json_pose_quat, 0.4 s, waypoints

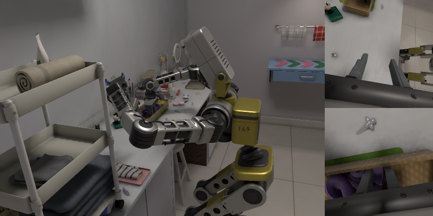R 524 -280 790, -1 -9 -100, 1 100 -9, 26. L 434 126 972, -4 -65 -76, -100 2 4, 49. Base. Camera -159 1219 1492, 35 -86 -37, -93 -36 -6
{"right": {"position": [0.524, -0.280, 0.790], "rotation": [0.003, -0.006, -0.999, 0.047], "gripper": 0.026}, "left": {"position": [0.434, 0.126, 0.972], "rotation": [0.260, 0.660, -0.667, 0.230], "gripper": 0.049}, "base": [0.000, 0.000, 0.000]}

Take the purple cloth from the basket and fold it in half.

{"right": {"position": [0.523, -0.288, 0.790], "rotation": [0.002, -0.010, -0.999, 0.034], "gripper": 0.013}}
